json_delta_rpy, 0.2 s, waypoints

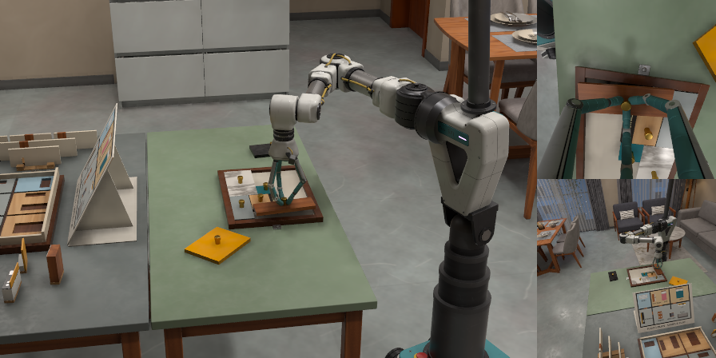R 382 -396 46, 0 0 -100, 74 -67 0, 9, tips 0 -12 198, 9 5 198, -9 6 198. Base. Camera 1388 1398 1121, -42 -79 -44, -88 47 -1

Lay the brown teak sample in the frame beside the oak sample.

{"arm": {"position": {"x": 0.9, "y": 0.0, "z": -0.3}, "rotation": {"roll": -1.6, "pitch": 0.3, "yaw": -0.8}, "grip": 0.00, "thumb": {"thumb_x": 0.0, "thumb_y": 7.2, "thumb_z": -2.2}, "index": {"index_x": -11.4, "index_y": -5.5, "index_z": -4.8}, "middle": {"middle_x": 10.8, "middle_y": -5.8, "middle_z": -4.2}}, "base": {"forward": 0.1, "left": -0.3, "turn_left": 0.0}}
